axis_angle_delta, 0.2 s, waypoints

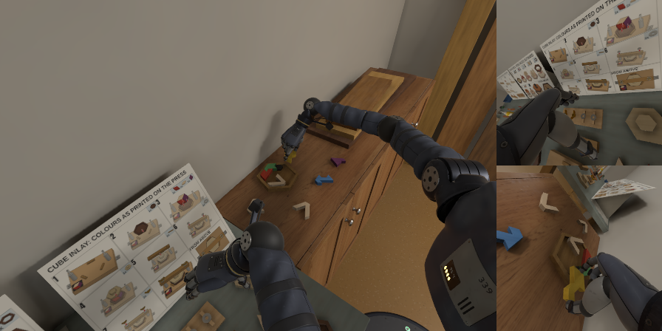R 439 -652 886, 19 -13 -97, 58 82 0, 40, tips 15 9 124, 15 84 126, 6 45 63, -10 43 56, -22 42 51. L 610 7 1055, 0 0 -100, -100 0 0, 96, tips 15 12 123, 21 -106 124, 4 -106 125, -13 -107 122, -28 -104 102. Camera 472 272 1651, 13 -74 -66, -99 -10 -8

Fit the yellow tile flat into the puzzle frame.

right position: 0.8 1.6 -0.1; rotation: 0.00 0.00 1.00 13.6; gripper: 2.4; thumb: 0.1 2.0 -0.2; index: 0.1 -2.0 -0.2; middle: 0.0 0.0 0.0; ring: 0.0 -0.1 0.0; little: 0.1 0.0 0.0
left position: 0.0 0.0 0.0
